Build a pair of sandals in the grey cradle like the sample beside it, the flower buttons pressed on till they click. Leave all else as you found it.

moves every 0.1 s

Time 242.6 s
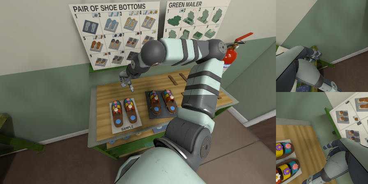C549 R485593337500600502433499574061t512489603i512589603m505537563r492534556e565544328 L370592244501600500567499425081t513510603i518411604m503411605r489410602e443512226 E459549

hold
hold
hold
hold
hold
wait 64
done
